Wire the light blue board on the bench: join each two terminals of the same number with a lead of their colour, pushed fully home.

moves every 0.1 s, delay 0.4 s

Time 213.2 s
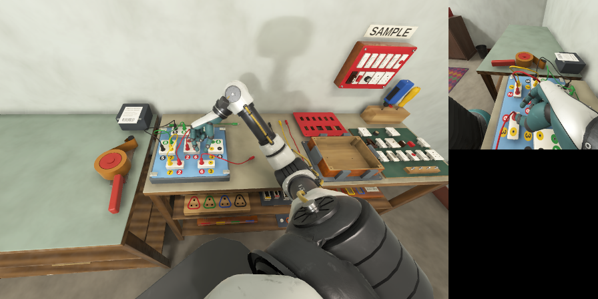C550 R486614347498586450403510520006t515532625i515562625m507544574r490540566l479539560e558607314 E462546

R519488505524509491500
R515495509524509493500
R512501510524509495500
R510504509523510496500
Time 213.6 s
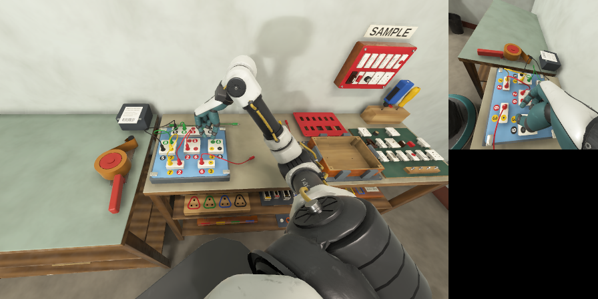C550 R493601350509597477408517536005t515532625i515562625m507544574r490540566l479539560e560602318 E462546

R511506507521510496500
R512506505519510495500
R514504502517510494500
R516502500515511493500
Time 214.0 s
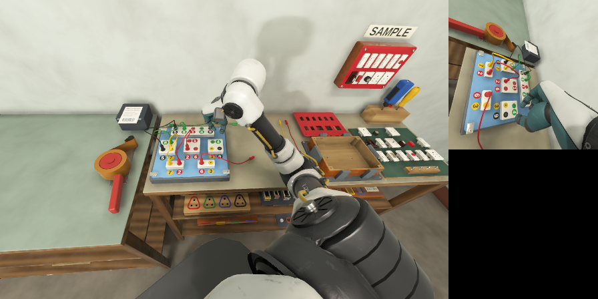C550 R500600355516598510416509553005t515532625i515562625m507544574r490540566l479539560e561605314 E462546

R519499497513513490500
R523497495512514488500
R531497493510515484500
R539502493509514480500
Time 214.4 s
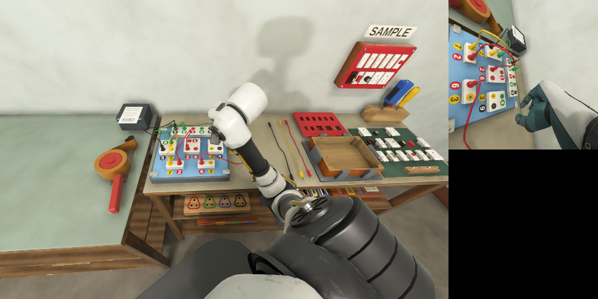C550 R506602359525591532425498566005t515532625i515562625m507544574r490540566l479539560e550619302 E462546

R540518496509507480500
R536533499510500481500
R528539500509493486500
R519539499507489492500
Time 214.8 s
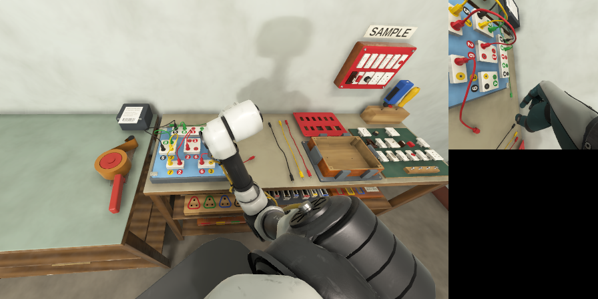C550 R519600357548579539440498580005t515532625i515562625m507544574r490540566l479539560e536627290 E462546

R511532498504490497500
R506525499
R502513500
hold
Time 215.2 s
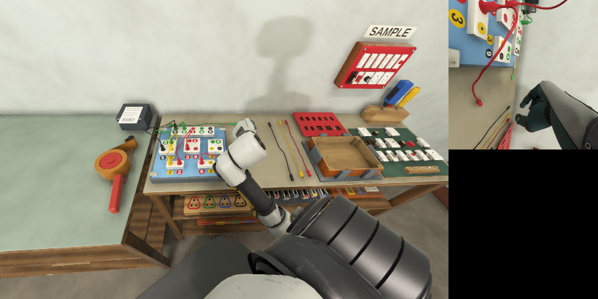C550 R533613358563560549438501578005t515532625i515562625m507544574r490540566l479539560e559629274 E462546

R499500499
hold
hold
hold
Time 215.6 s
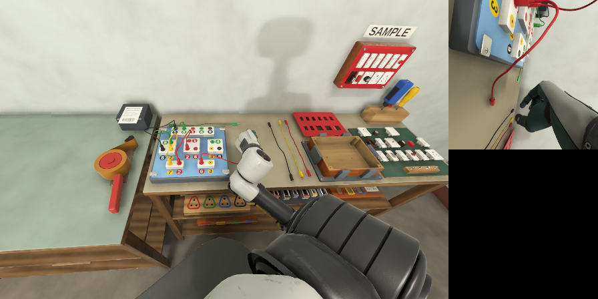C550 R535622358561558555433500574005t515532625i515562625m507544574r490540566l479539560e578622267 E462546

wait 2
R498498500
R497498500
R497499500
hold
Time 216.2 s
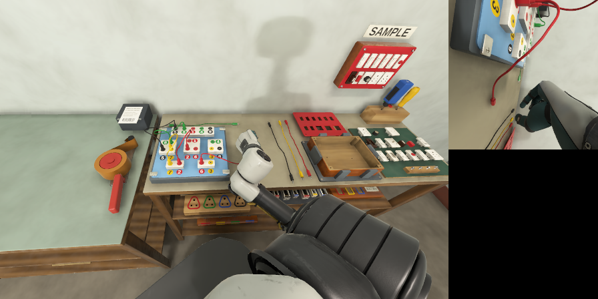C550 R535622358561558555433500574005t515532625i515562625m507544574r490540566l479539560e579621267 E462546

hold
hold
R497508498500499500500
R496518496499499501500
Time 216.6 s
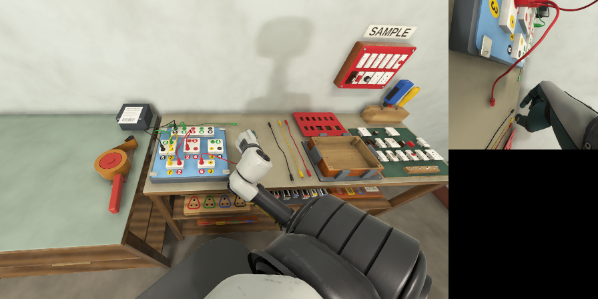C550 R535622358561558555433500574005t515532625i515562625m507544574r490540566l479539560e577622267 E462546

R495522494
R495522495499499501500
R495522495499499501500
R495522495
R496518496
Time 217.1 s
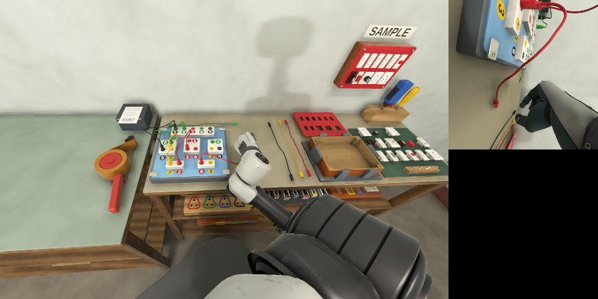C550 R534626357560559555432500574005t515532625i515562625m507544574r490540566l479539560e576623264 E462546

R496512497500500501500
R497506498
R498504499
hold
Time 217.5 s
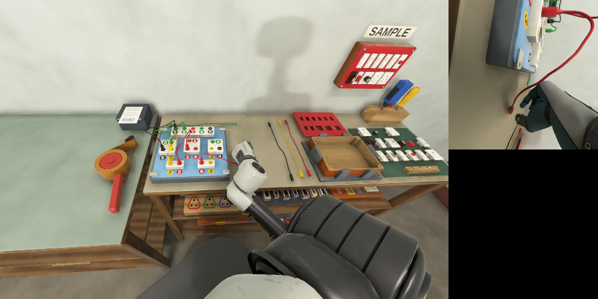C550 R533636355559560554432500573005t515532625i515562625m507544574r490540566l479539560e571626256 E462546

hold
hold
Rt500506500i500496500
hold
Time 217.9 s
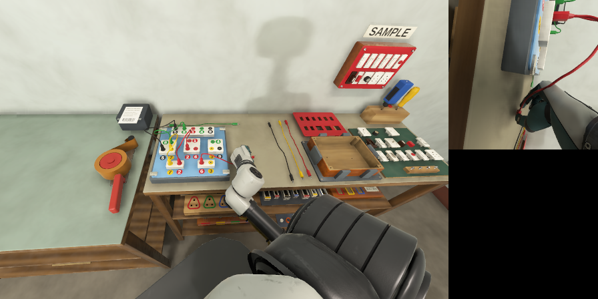C550 R532640355558560554432500573005t515532625i515562625m507544574r490540566l479539560e569627253 E462546

Rt500506500i500495500
Rt500506500i500495500
Rt500506500i500495500
Rt501503499i501497499
Rt501508497i501492497m500500498r500500497l500501498
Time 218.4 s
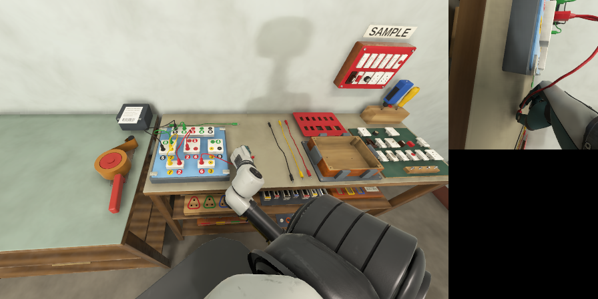C550 R532640355558561554432500573000t515536625i516559625m507544574r490540566l479539560e569627253 E462546

Rt501509497m500500497l500500497
Ri501492498m500500497r500500497
R499498499m500500497r500500497l500500498
R499496499m500500497l501501498
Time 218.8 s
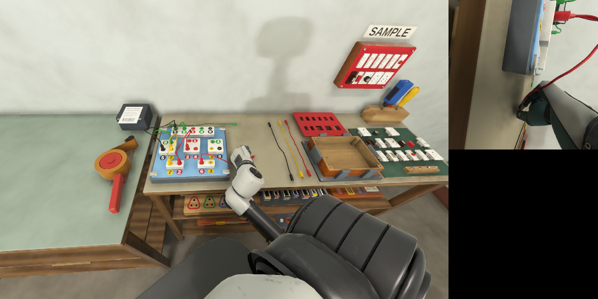C550 R532640355558561554432500573000t515539626i516557626m507544574r490540566l479539560e569627253 E462546

R499494499
R499490500m500500498r500501498l500501498
R499485500
R499485500
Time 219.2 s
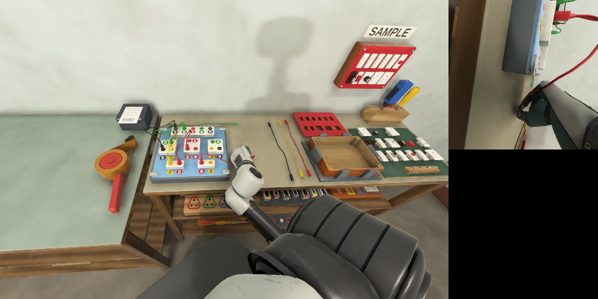C550 R532640355558561554432500573000t515540625i516556626m507544570r490540562l479539557e569627253 E462546

hold
R499497499
hold
hold
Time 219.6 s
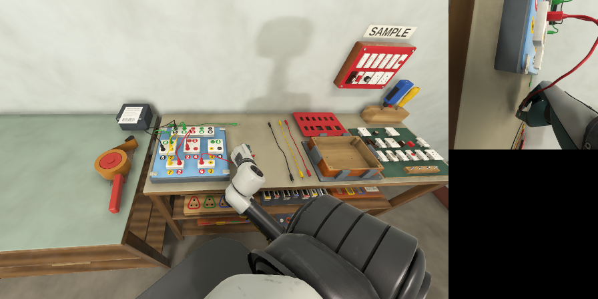C550 R532637355558561554432500573000t515540625i516556626m507544567r491541560l479540554e570627254 E462546

R496490500501500500500t501509497i502491497m500500499r499501499
R493479500503499500500l500500499
R489470499506499500500m500500499
R486464499510499500500i501491497m500500499
R483456499514498501500
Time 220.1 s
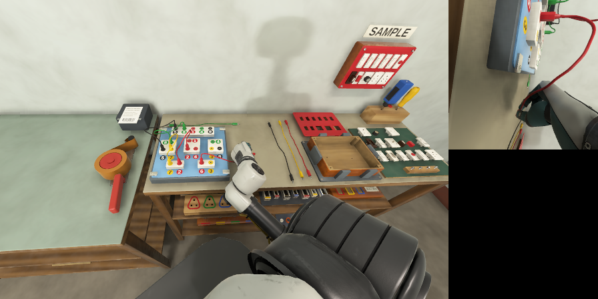C550 R532635355558561554432500573000t515540625i516556626m507544567r490541560l479540554e570627255 E462546

R479450500516497503500
R473451506514496508500
R467456512511495514500
R467467514504495520500
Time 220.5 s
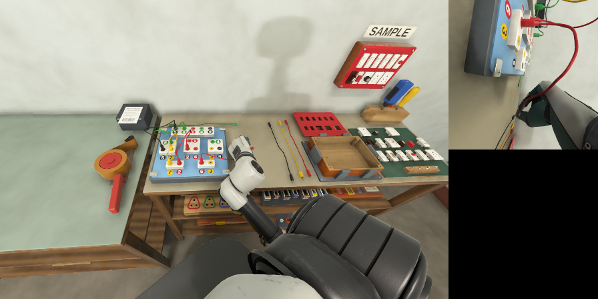C550 R528624355557556560431493572000t515540625i517556626m507544566r490542559l478540553e562630254 E462546

R471479512497497524500
R475486509492499525500
R476490505489500525500
R476492502488501524500
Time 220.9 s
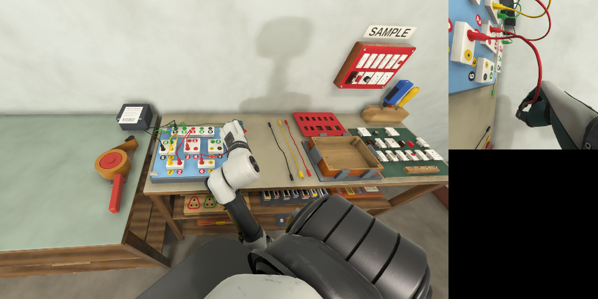C550 R517604358548549573430471565000t515540625i516556626m507544566r490542559l478540553e543634255 E462546

R477494501487501523500
R476498499484499521500
R475501497482497519500
R477503497481493516500
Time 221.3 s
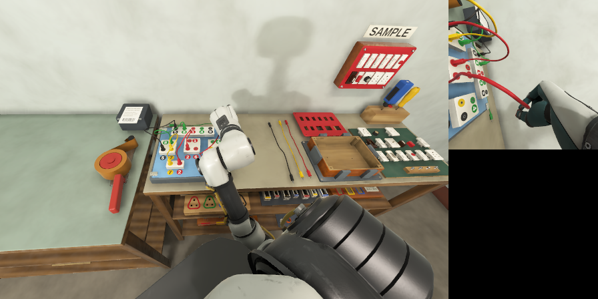C550 R505598362525569568442455567000t515540625i516556626m507544566r490542559l478540553e532634267 E462546

R481504498481490512500
R486505497482487507500
R488506496483485503500
R489507497484483501500
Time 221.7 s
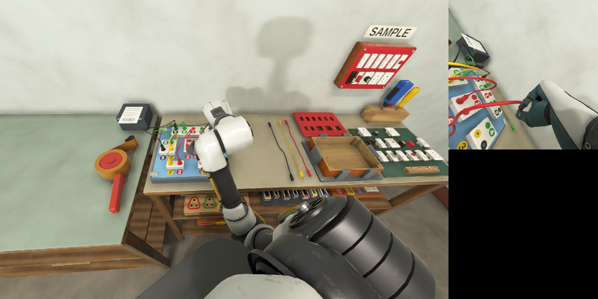C550 R494599361500586550455455577000t515540625i516556626m507544566r490542559l478540553e526631278 E462546

R489508500484482499500
R490510501483481499500
R491512501482480499500
R492512502483479500500
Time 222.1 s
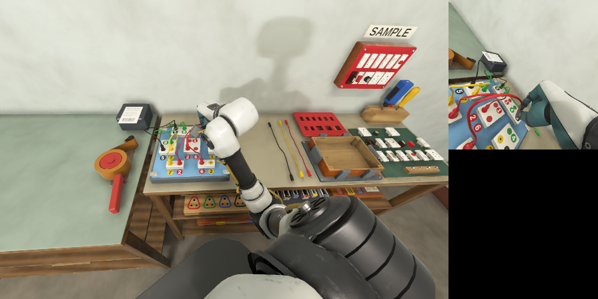C550 R487602360484596525446470579000t515540625i516556626m507544566r490542559l478540553e542625294 E462546

R492510504484478502500
R492511505485477503500
R492512504487479503500
R491514501492485502500
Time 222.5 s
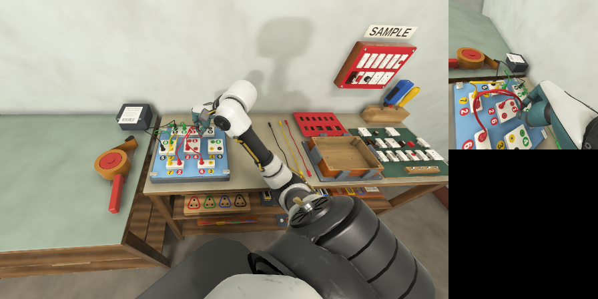C550 R483607359483598495426490567000t515540625i516556626m507544566r490542559l478540553e556614307 E462546

R491514499496493502500
R494509498499498501500
R498503498
hold
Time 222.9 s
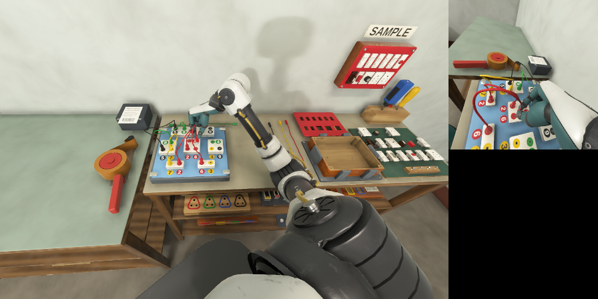C550 R480612360486594469409500541000t515540625i516556626m507544566r490542559l478540553e553608314 E462546

hold
hold
hold
hold
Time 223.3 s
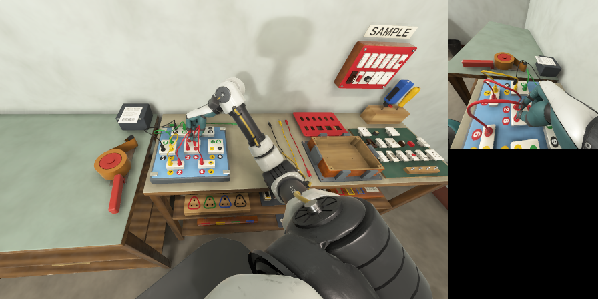C550 R478617360487593465406500535000t515540625i516556626m507544566r490542559l478540553e549610313 E462546

R500498498
R501498498
hold
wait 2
R500500499499500502500
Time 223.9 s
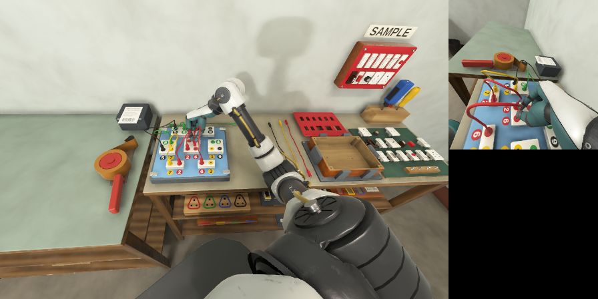C550 R478617360487593465406500535000t515540625i516556626m507544566r490542559l478540553e549610313 E462546

R501501500499500503500
R502502500
R501503499500500501500
R499504498
R499504499
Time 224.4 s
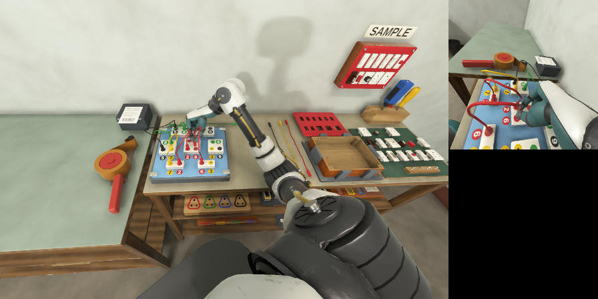C550 R478617360486592464406500535000t515540625i516556626m507544566r490542559l478540553e550610313 E462546

hold
hold
hold
hold
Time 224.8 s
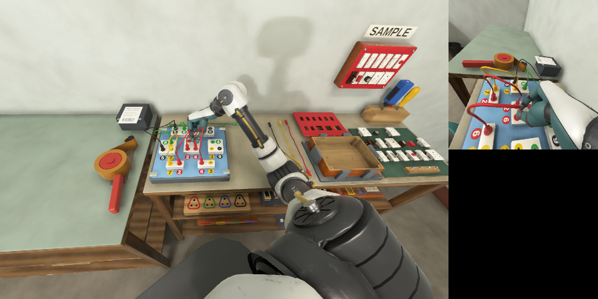C550 R478619360484592464406498535000t515540625i516556626m507544566r490542559l478540553e552610313 E462546

R500503499t501512496i502489496m500500499r500500499l500501499
R500507499t501513496i502488496m500501498r500501498
R501508498l500501498
R501507498m500501498r500501498
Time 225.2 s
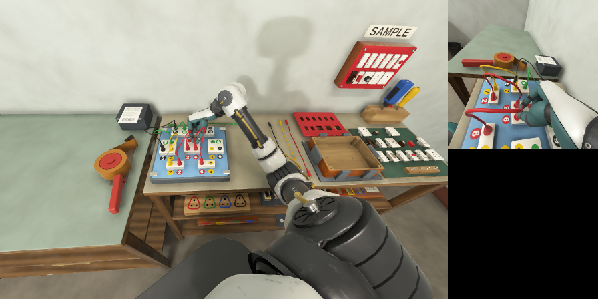C550 R478620360484592464406498535000t515540625i516556626m507544566r490542559l478540553e552610312 E462546

R501507499
R500508500
R501509500
R501510500
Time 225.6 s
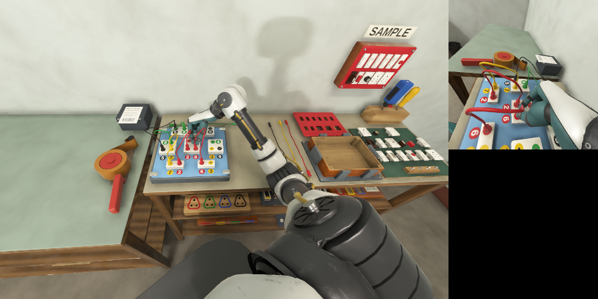C550 R478621360484592464406497535000t515540625i517556626m507545564r490543557l478541552e552611312 E462546

R501512500
R501512500
R500509499t498509497i501490497m500499501r500500501l501500501
hold
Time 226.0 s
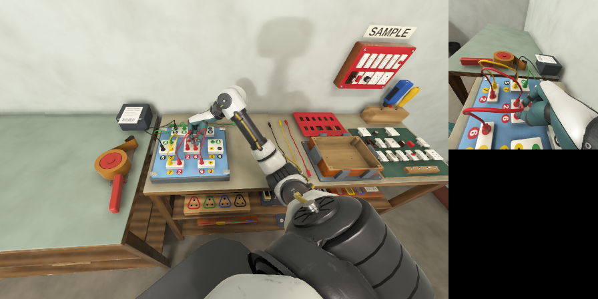C550 R478622361483592464406497535000t517541625i517556626m507545563r490543556l478542551e552611312 E462546

Rm500499502r500499502l501499502
hold
hold
R500505498
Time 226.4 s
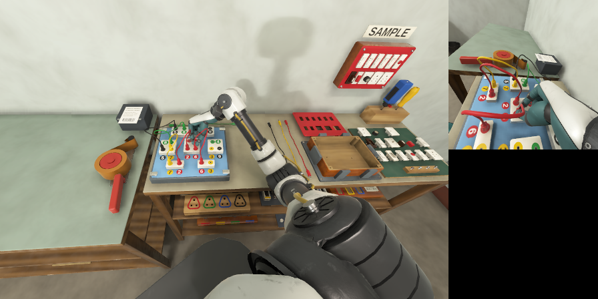C550 R478624362483592464406497535000t518541625i516556626m507545563r490543557l478542551e552611312 E462546

R500502498
R500500499
R500498499
R500497498
R499496498
Rt501502499i501497498m500500502r500500501l500500501
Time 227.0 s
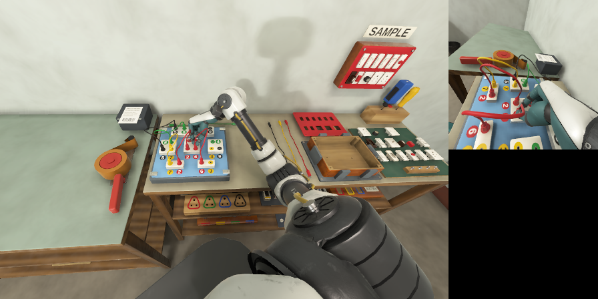C550 R478623361484592464406497535000t517540625i516556626m507544565r490542558l479541553e552611312 E462546

Rt501494500i500503499m499500506r500499505l501498503
Rt501489501i499507500m500498505r500499504l500499506
Rt501488501i498509501m500500506l500499505
Ri499506501m500499503r500500502
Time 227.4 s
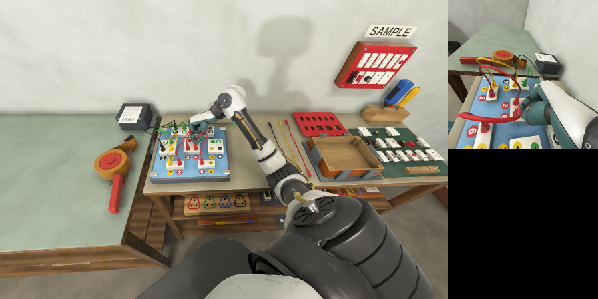C550 R479623361484592464406498535000t514544624i516553626m507544565r490542558l479541553e552611311 E462546

Rt500497500m500500502r500500502
Rm500500501r500500502
R500497499r500500502
R502489502
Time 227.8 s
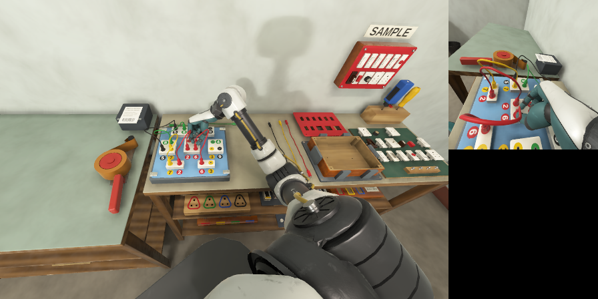C550 R478622361484592464406498535001t515535624i516559625m507543571r490541563l478539558e552611312 E462546

R504480505r500499501
R509471507503502497500t500501500
R514466507507505494500
R519464507512509490500
